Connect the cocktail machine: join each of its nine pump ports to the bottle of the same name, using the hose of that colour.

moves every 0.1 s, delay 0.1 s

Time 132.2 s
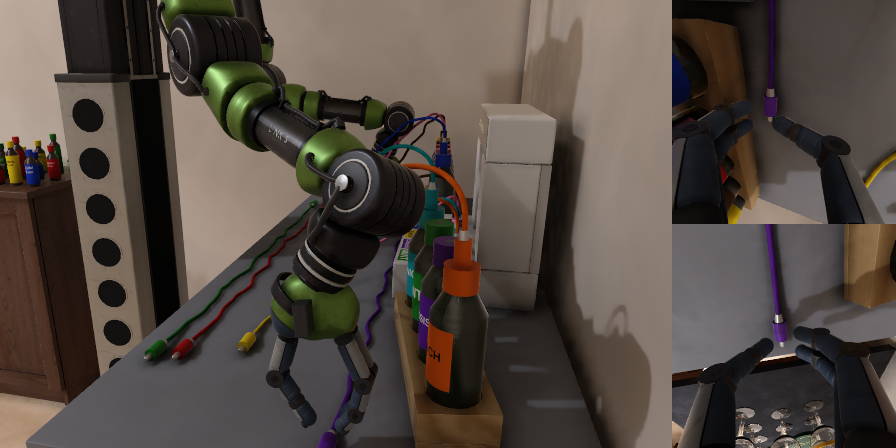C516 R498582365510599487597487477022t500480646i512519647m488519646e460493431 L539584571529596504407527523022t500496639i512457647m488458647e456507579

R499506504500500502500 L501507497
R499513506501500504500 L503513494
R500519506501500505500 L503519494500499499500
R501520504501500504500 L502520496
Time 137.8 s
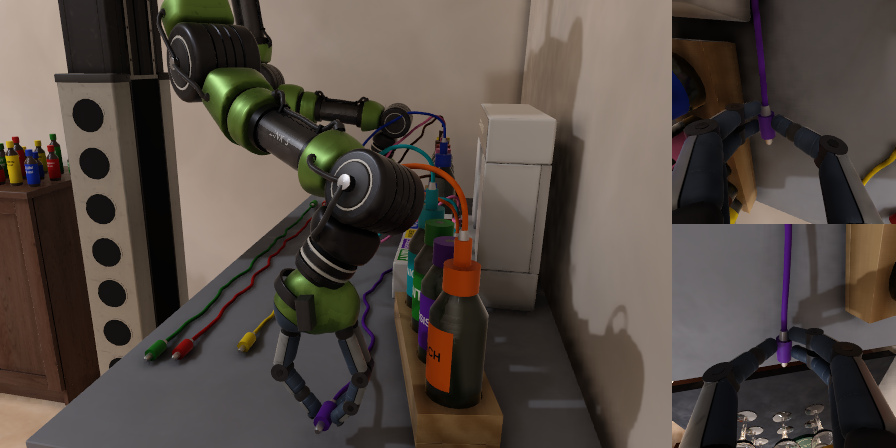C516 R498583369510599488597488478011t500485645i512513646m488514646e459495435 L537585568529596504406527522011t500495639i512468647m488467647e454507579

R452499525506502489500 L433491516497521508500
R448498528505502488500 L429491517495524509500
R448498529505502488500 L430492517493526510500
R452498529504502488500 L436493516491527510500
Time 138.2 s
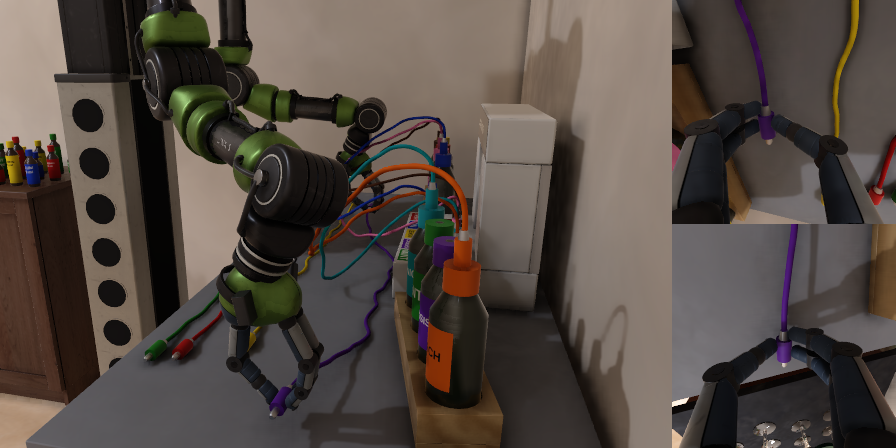C516 R486583376520598493594479475011t500485645i512513646m488514646e446502445 L519582572522598496411522539010t500495639i512468647m488467647e439507582

R456497528503502488500 L443493515489527510500
R460496526501502489500 L452492513486526509500
R464494524501503489500 L460489511484525507500
R468492523500503489500 L470484509481523503500
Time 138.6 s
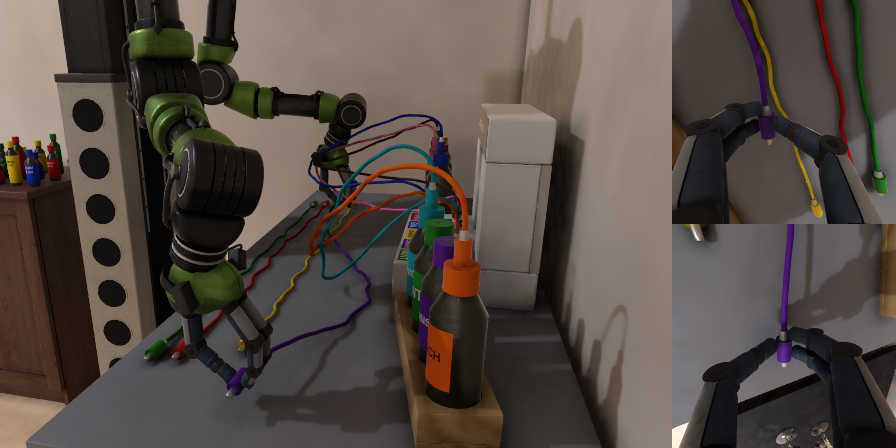C516 R472582384532595496591469472011t500485645i512513646m488514646e435506458 L501580576506598480422517560010t500495639i512468647m488467647e426506582

R472491522501504489500 L480478508479521500500
R477488522501504488500 L490470506477519496500
R483485521502505487500 L499463504476518492500
R488481520503505486500 L506457501475516486500t500499501i500510498m500510498
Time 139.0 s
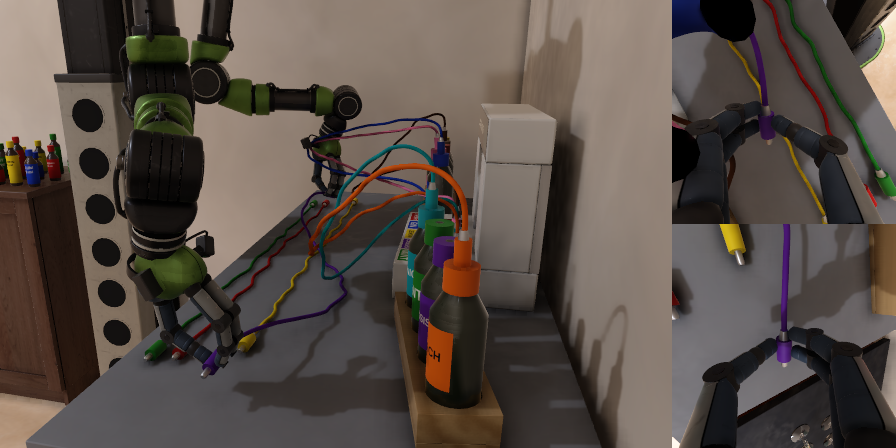C516 R463579391544590495584457467011t500485645i512513646m488514646e430507469 L494572577494590457437530572010t500495639i512468647m488467647e423505579

R493477518504506486500 L510452498474514482500
R498472515505507485500 L514447494474511479500
R504469514505507484500 L516443488473509476500t500494498i500509498m500509498
R509466512505508482500 L518441481473507476500
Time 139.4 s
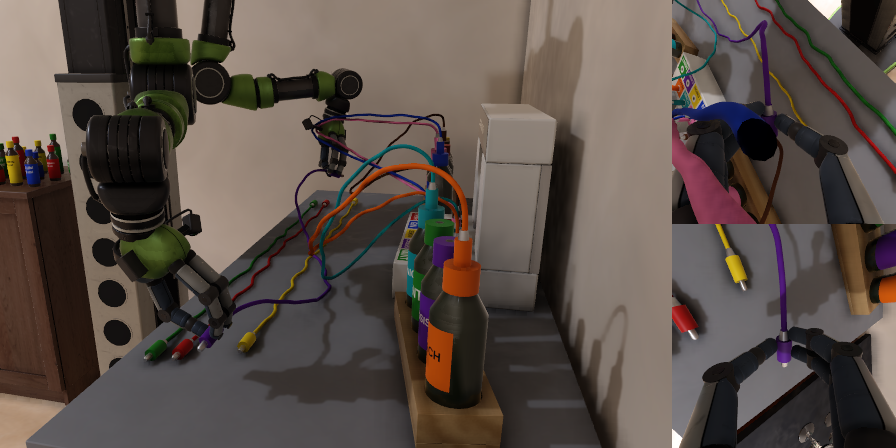C516 R462572396556582496575447460011t500485645i512513646m488514646e428507476 L498558575498578438453554570011t500499643i512471647m488470647e424505576

R513463511506508482500 L518440473472506476500i500509498m500509498
R517460509506509481500 L516441463470504479500
R521458508506509481500t500507498i500494498m500493498 L513444452469502483500
R525458507507510480500t500508497i500493497m500492497 L509450440468500489500t500491496i500509497m500510498
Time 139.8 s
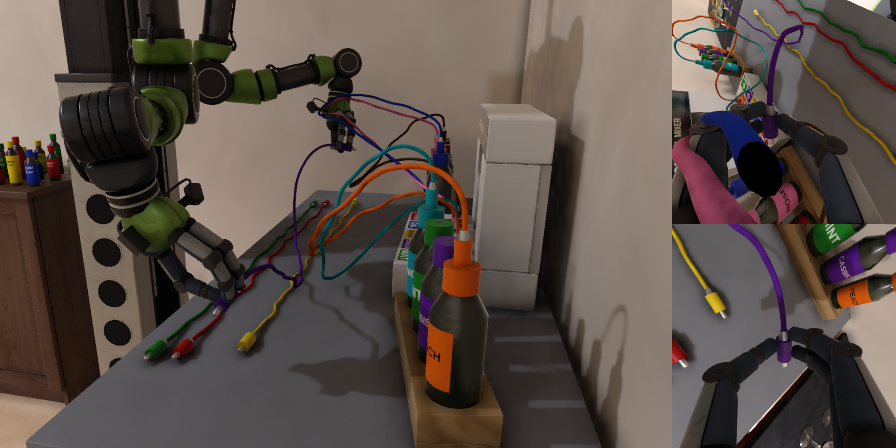C516 R467561399570571494560437451011t500485645i512513646m488514646e428507479 L505541564506560420469577556011t500499644i512473647m488471646e424505575

R527457505507510480500t500510497i500492497m500491497 L506457430467498495500
R530457503508511481500t500510496 L504466422467496500500
R532458501508511481500 L504475416468494505500
R534459501509510482500 L504484412470491509500
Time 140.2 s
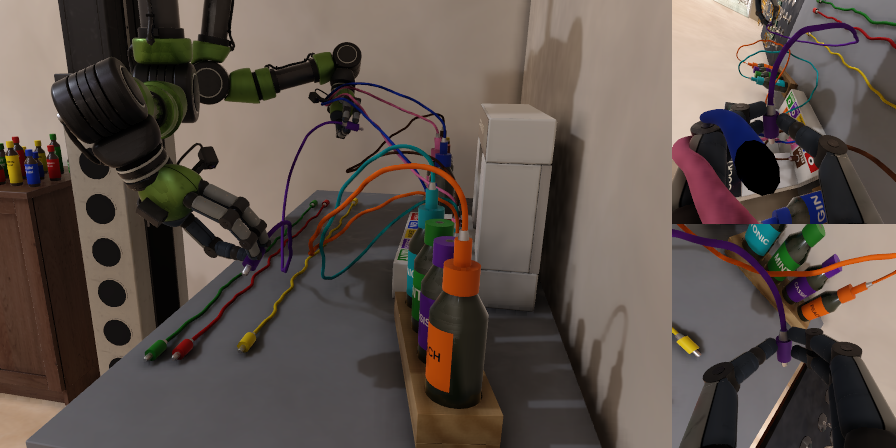C516 R476548400582556491540431440011t500485645i512513646m488514646e428507481 L507529543508533406472591529011t500500644i512474647m488471646e423505578

R535460500509510482500 L505491411472490512500
R536461500510510483500 L506497414473488515500
R536462500511509483500 L507501419474486517500
R536464501511509484500 L509505428476484518500
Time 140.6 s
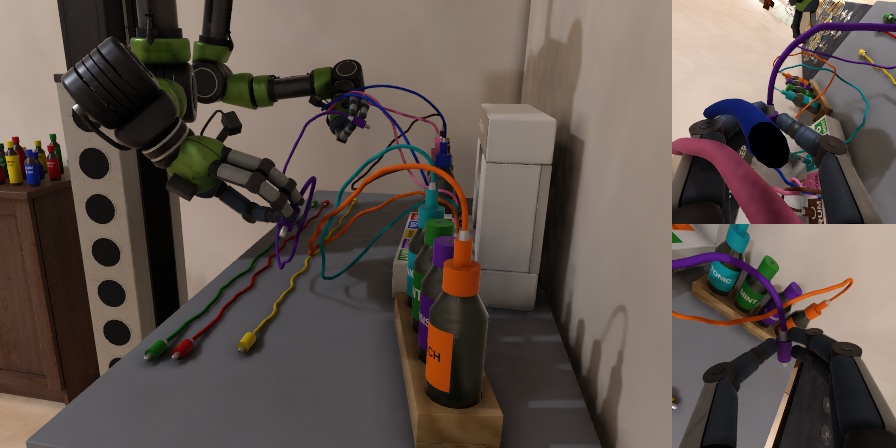C516 R487535400590542486521432430011t500485645i512513646m488514646e427507481 L509525516514506401459591499011t500500644i512473647m488471647e423505583

R536465502512508484500 L511508436478483519500
R535468502512507485500 L513511447480481519500
R535471502512507485500 L515513456481479520500
R535475502512507486500 L518516464483477520500
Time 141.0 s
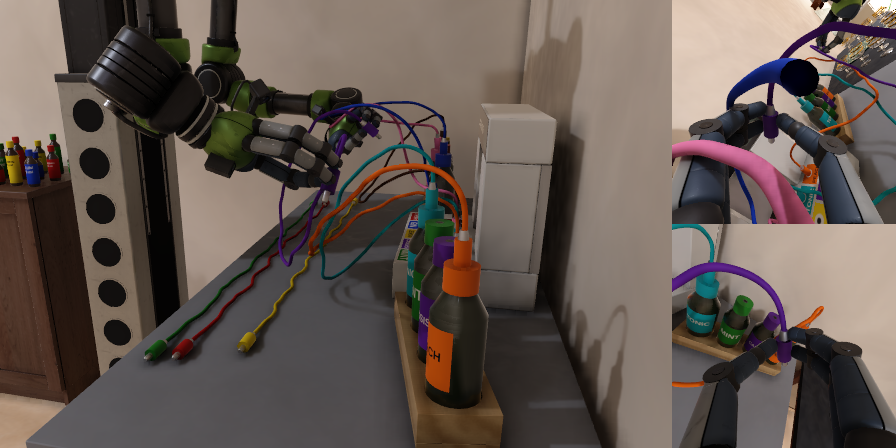C516 R499525401594529482504439421011t500485645i512513646m488514646e427507480 L514527497529486405444578471011t500500644i512473647m488471647e428506587

R536479502513507486500 L520518470484476521500
R536483501514507487500 L522522476485476522500
R536488500515507487500 L523526480486476523500
R536495498515507488500 L524532484488476523500
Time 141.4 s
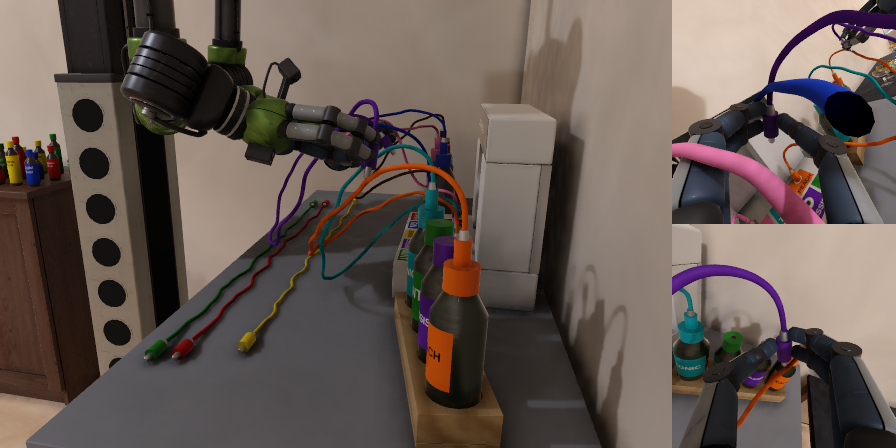C516 R510518401596519478490451414011t500485645i512513646m488514646e426507479 L521532488552479417438558447011t500500644i512473647m488471647e432507588

R535502497516508488500 L525536486489476524500
R534510495516508489500 L525542488491477524500
R531517495516509490500 L525546489492479524500
R528523494516509492500 L523549491494481524500
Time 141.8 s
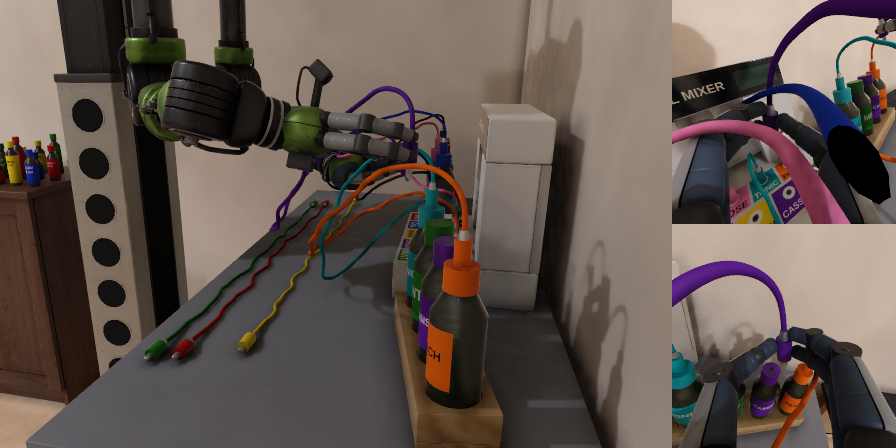C516 R521519400596511473478468408011t500485645i512513646m488514646e426507477 L529542484574485434442536427011t500500644i512473647m488471647e438507586

R525528494515508493500 L521549491495483522500
R521528494514507495500t500509497i500493498m500493498 L518545493497486520500
R516527495512506496500t500507498i500495498m500494498 L515540494498489516500
R512522496509505497500 L512532496499492513500
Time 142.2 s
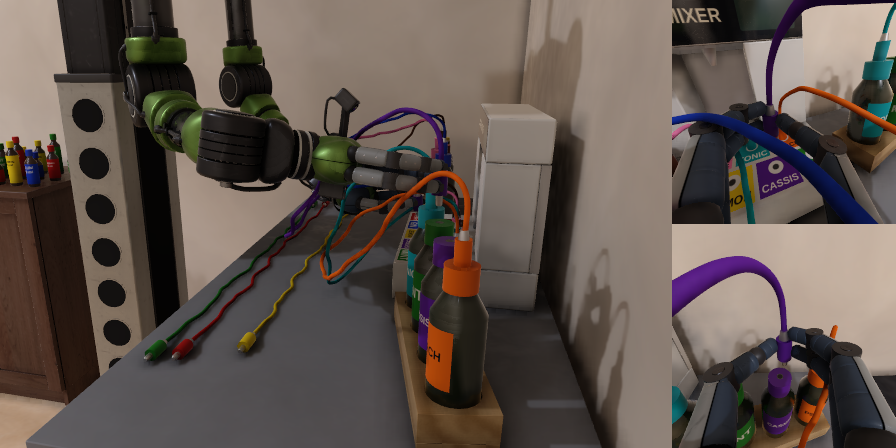C516 R529527397594509466468485407011t500485645i512513646m488514647e428507474 L536557482586500449450519416011t500500644i512473647m488471647e446507579

R508517497507504498500i500494498 L509524497499494510500t500492496i500508498m500509498
R505511499 L505515498t500493497i500506498m500507498
hold
Lm500507499
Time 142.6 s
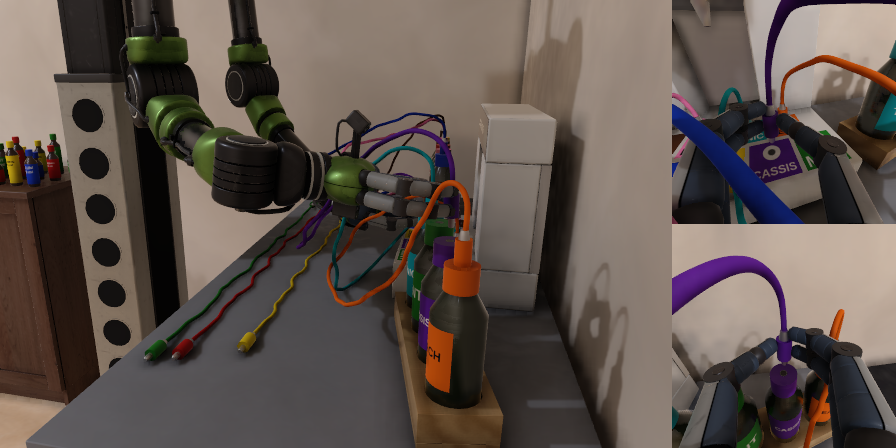C516 R532533396593510463464492407011t500485645i512513646m488514647e429507472 L539565481588508454453513413011t500500644i512472647m488471647e450507573

hold
hold
hold
Lt500492496i500508498m500509498
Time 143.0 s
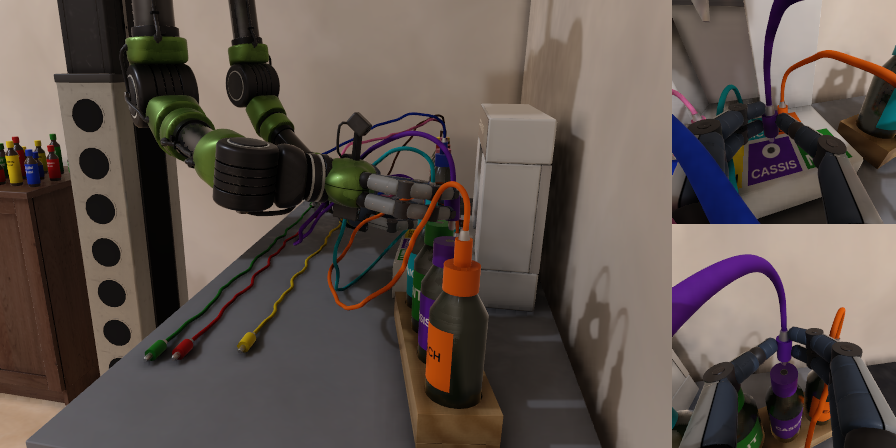C516 R532533396592510463464492407011t500485645i512513646m488514647e429507471 L539566481589509454454513412011t500499644i512472646m488471647e451507573

Lt500488493i500511497m500512497
Li500512497
hold
hold
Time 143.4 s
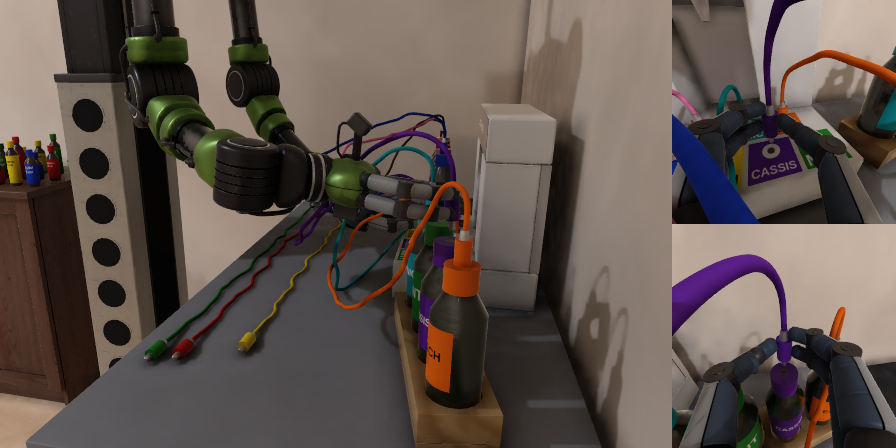C516 R532533396592510463464492407011t500485645i512513646m488514647e429507471 L539566481589509454454513412010t500499644i512472646m488471647e451507573

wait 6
L498495501500500501500
L497490502501500502500
L495486503501500504500
L494484504501500505500
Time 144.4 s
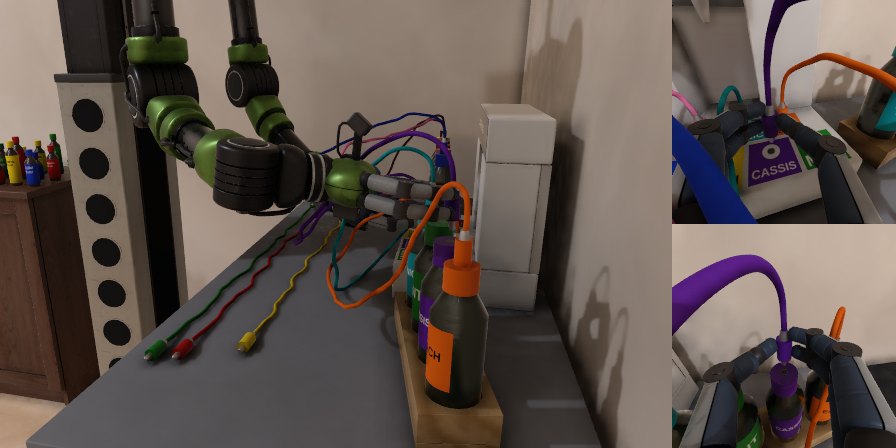C516 R532533396592510463464492407011t500485645i512513646m488514647e429507471 L539565481588510454453513412010t500499644i512472646m488471647e450507574

L493484505501500506500
L493485506501499507500
L493486506500499508500
L493488507500499509500
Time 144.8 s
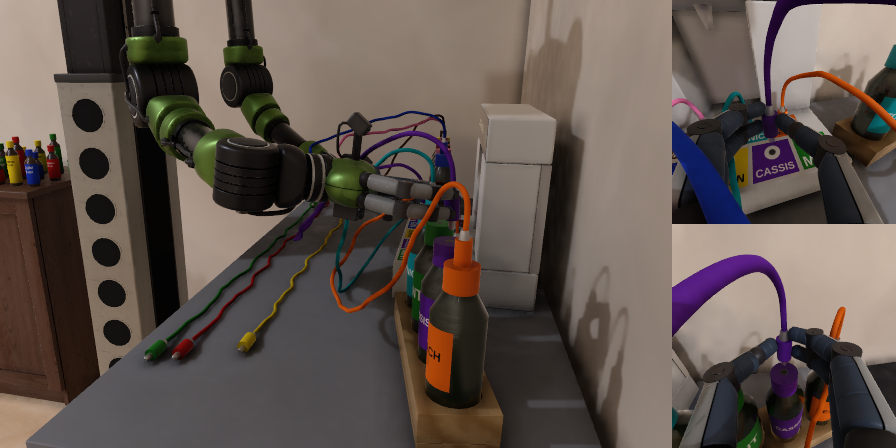C516 R532533396592510463464492407011t500485645i512513646m488514647e429507471 L537561482588515454453511413010t500499644i512472646m488471647e446507578

L494489507499499509500
L493490507499499510500
L493491507499499510500
L493491507499499510500
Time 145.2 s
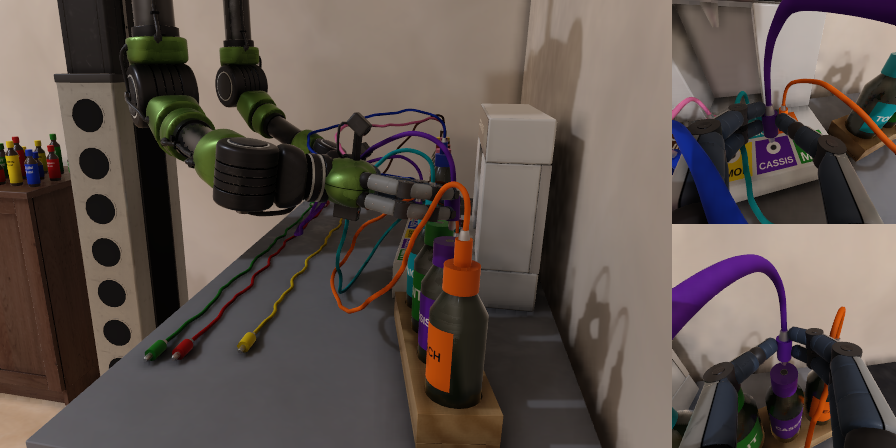C516 R532533396592510463464492407011t500485645i512513646m488514647e429507471 L535558484586523455453507412010t500499644i512472646m488471647e442507582

L492491507500498511500
L492491507500498511500
L491492508500498512500
L490492509499497512500
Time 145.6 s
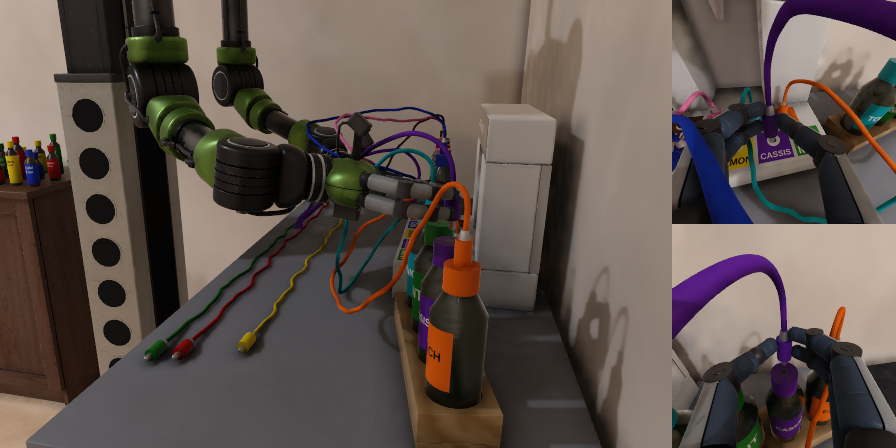C516 R532533396592510463464492407011t500485645i512513646m488514647e429507471 L533555486584533456453500412010t500499644i512472646m488471647e439507585

L490492509499497513500
L489493509500497513500
L490493508500497512500
L491494508500498511500
